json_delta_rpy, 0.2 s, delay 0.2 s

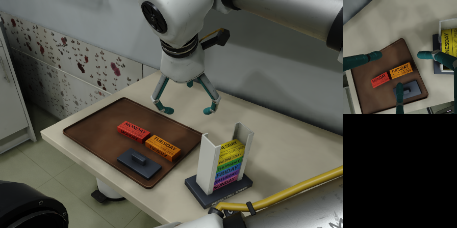R 535 -101 1010, 52 11 -85, -76 -38 -52, 79, tips 0 -46 200, 39 23 200, -40 23 200. Camera 50 -319 1337, 72 39 -57, 50 -87 4

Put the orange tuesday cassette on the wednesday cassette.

{"arm": {"position": {"x": 2.9, "y": 22.3, "z": -39.7}, "rotation": {"roll": 2.2, "pitch": 5.3, "yaw": -7.8}}}
